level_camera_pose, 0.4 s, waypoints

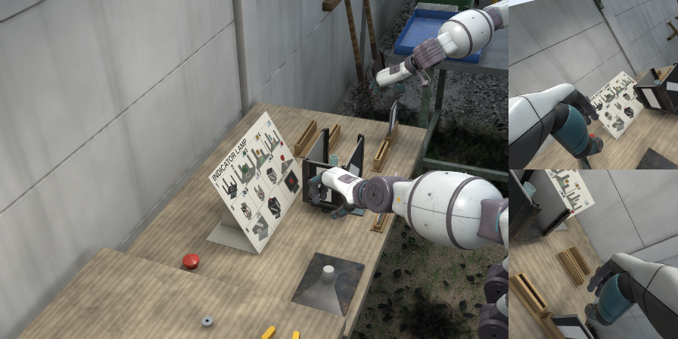R 420 1035 1892, 4 91 40, -98 -4 21, 25, tips 21 35 153, 34 81 155, 9 81 155. L 131 938 1166, -27 91 32, 59 42 -69, 37, tips 22 -29 153, 34 -87 155, 9 -87 155. Base. Camera 2029, -4 57 82, 100 6 0
R605759723504591540402496521025t500500500i500500500m500500500 L533735542473591532559542431037t500500500i500500500m500500500 B500500500

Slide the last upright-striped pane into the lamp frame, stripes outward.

R617764740513591539409496541026t500499500i500499500m499500500 L533735541473591532559542431037t500500501
